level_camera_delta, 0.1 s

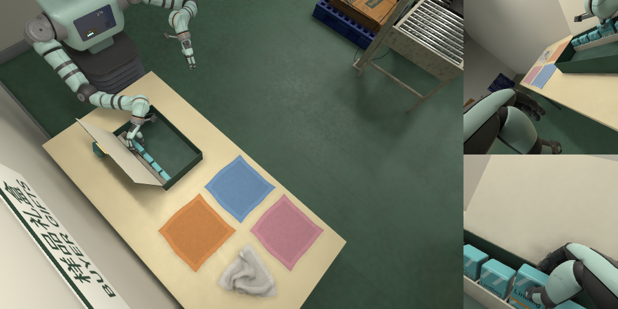R -356 1161 541, 23 86 -46, -68 -20 -71, 19, tips 13 23 105, 17 55 105, 3 54 105. L -136 1055 969, 8 99 -15, -47 17 87, 43, tips 13 -11 104, 18 -67 105, 3 -67 105. Base. Camera 1257, 7 91 41, 100 -7 0

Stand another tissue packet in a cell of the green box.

R499506500500500500485t501508498i500494498m500498499 L500500500500500500499t500500500i500500500m500500500 B500500500
